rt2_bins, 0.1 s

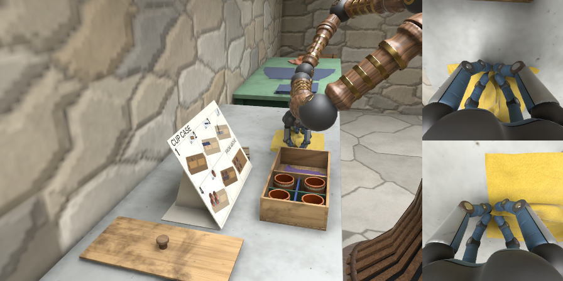R 493 -305 19, 1 -6 -100, 68 73 -4, 17, tips 0 -17 179, 21 -1 179, -1 20 179, -18 0 179. L 489 -64 18, -1 7 -100, 68 73 4, 17, tips 0 15 179, 17 0 179, 1 -21 178, -19 1 178. Base. Camera 394 1338 624, 30 -88 -38, -95 -31 -3

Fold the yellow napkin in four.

0 128 129 127 128 128 128 244 128 130 127 127 128 127 128 126 127 129 128 127 128 127 128 128 128 128 242 128 126 128 128 128 128 128 130 128 130 128 128 128 128 128
